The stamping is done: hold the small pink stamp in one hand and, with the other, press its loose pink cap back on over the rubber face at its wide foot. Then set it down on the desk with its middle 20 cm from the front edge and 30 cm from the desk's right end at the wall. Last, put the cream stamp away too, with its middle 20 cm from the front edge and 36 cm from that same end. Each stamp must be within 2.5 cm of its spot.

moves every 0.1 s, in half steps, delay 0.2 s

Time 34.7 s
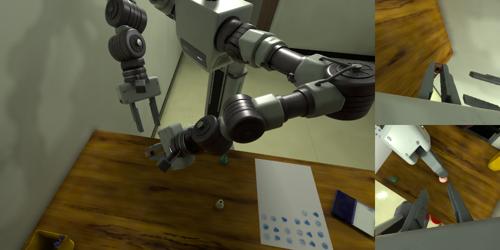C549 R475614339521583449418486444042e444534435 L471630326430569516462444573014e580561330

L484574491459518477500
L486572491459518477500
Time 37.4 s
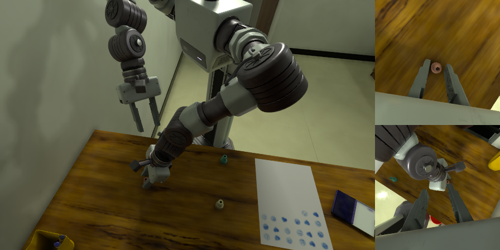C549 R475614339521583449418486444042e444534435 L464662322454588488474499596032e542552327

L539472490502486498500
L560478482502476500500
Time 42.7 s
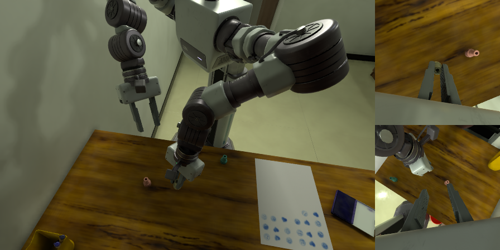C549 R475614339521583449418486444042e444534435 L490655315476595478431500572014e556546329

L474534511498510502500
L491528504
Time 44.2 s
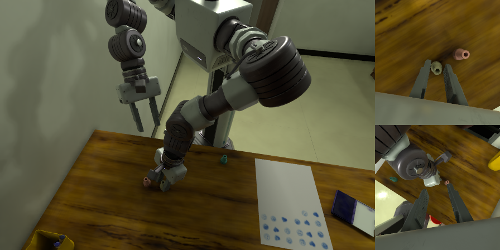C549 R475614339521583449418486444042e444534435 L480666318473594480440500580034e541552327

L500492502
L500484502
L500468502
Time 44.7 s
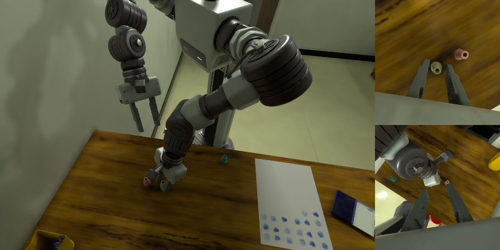C549 R475614339521583449418486444042e444534435 L480664318473594480440500580034e542550328

L508414509
L510410510
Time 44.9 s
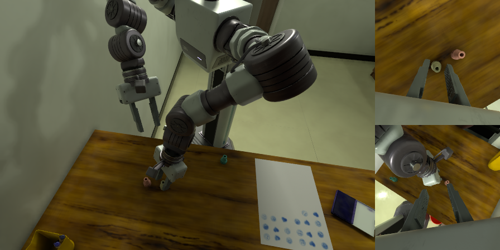C549 R475614339521583449418486444042e444534435 L480658318473594480440500580034e545546329

L512420512
L510438510
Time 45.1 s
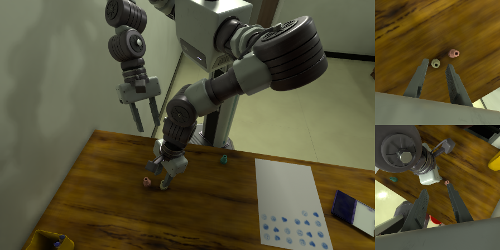C549 R475614339521583449418486444042e444534435 L481649319472594480440500580048e549540332

L505460507
L503478504
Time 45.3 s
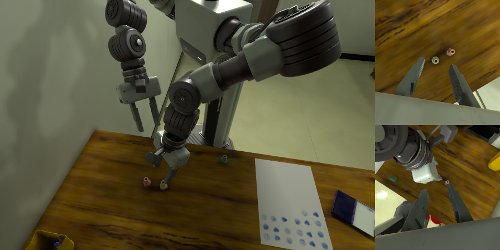C549 R475614339521583449418486444042e444534435 L482643320472594480440500580060e551538333

L501490504
hold
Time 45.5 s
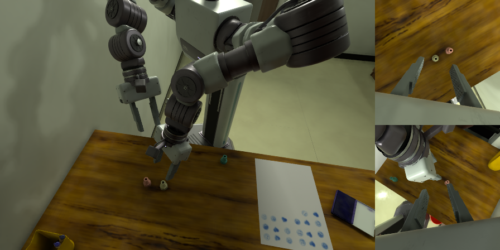C549 R475614339521583449418486444042e444534435 L483638320472594480440500580060e554535334

hold
hold
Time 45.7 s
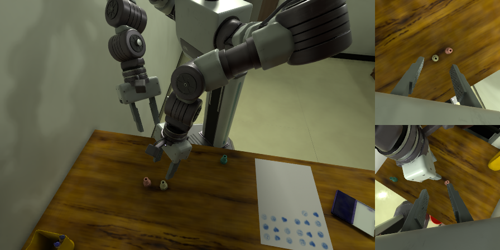C549 R475614339521583449418486444042e444534435 L483638320473594480440500580060e554535335

hold
hold
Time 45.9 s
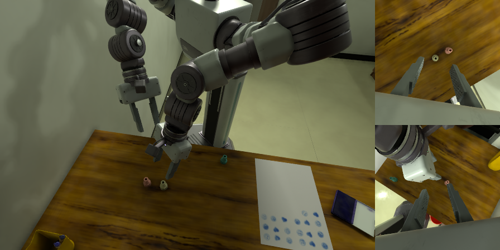C549 R475614339521583449418486444042e444534435 L483638320473594480440500580060e554535335

L500498502
hold
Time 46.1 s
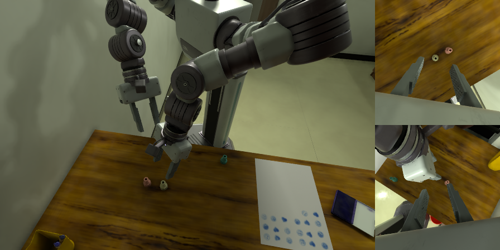C549 R475614339521583449418486444042e444534435 L483638320473594480440500580060e554535335

hold
hold
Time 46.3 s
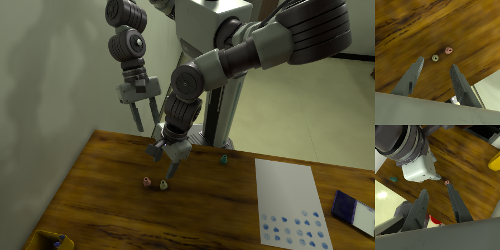C549 R475614339521583449418486444042e444534435 L483638320473594480440500580060e554535335

hold
hold
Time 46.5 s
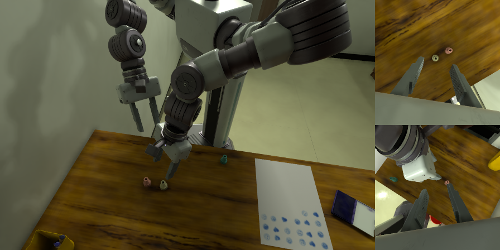C549 R475614339521583449418486444042e444534435 L483638320473594480440500580060e554535335

done
